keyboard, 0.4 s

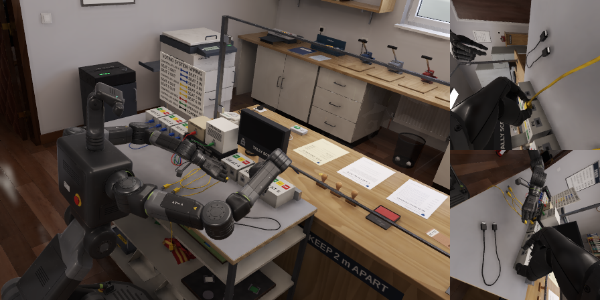R 216 869 1269, 26 94 23, -66 0 75, 20, tips 15 22 124, 15 72 125, 6 43 74, -10 40 66, -22 39 60. L 82 985 1481, 60 66 46, -64 4 77, 2, tips 14 -35 124, 17 -60 125, 7 -45 62, -10 -43 56, -22 -41 50. Base. Camera 1941, 4 49 87, 100 -9 0

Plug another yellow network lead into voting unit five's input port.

R> x1 L> a19 r46 s13 i3 e5 l6 x2 thumb 2 -1 0
